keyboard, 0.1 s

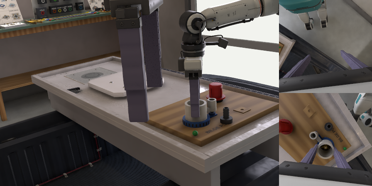R 135 406 1015, 0 100 1, -18 1 -98, 63. L -3 167 488, 0 100 0, -18 0 -98, 128. Base. Camera 1250, -3 32 95, 100 9 0

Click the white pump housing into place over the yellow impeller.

R> f1 z21
